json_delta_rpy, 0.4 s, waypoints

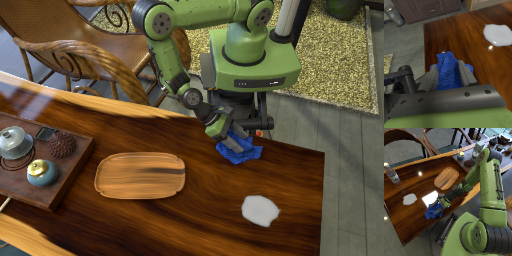R 298 -38 45, 34 71 -61, 90 -43 0, 50. Camera 805 -226 809, -60 4 -80, 6 100 0

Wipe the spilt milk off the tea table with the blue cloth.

{"arm": {"position": {"x": -0.3, "y": -0.2, "z": -7.0}, "rotation": {"roll": -0.1, "pitch": 0.0, "yaw": -0.1}}}
